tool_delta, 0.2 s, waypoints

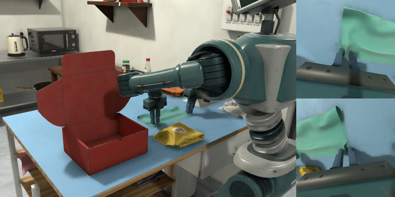R 238 549 1369, -19 97 -14, 76 23 61, 16. L 51 547 1219, 4 100 4, 77 -6 63, 19. Base. Camera 570, 1 33 94, 100 -3 0

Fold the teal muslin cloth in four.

R501503499495500500514 L499497500503500500511 B500500500
